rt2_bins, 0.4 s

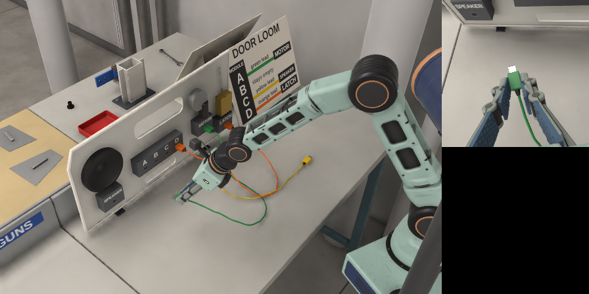R 469 445 134, 39 40 -83, 70 -72 -2, 19. Base. Camera -403 759 1113, 68 -33 -65, -44 -90 0

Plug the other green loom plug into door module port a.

0 180 155 141 127 127 64 254 128 128 128
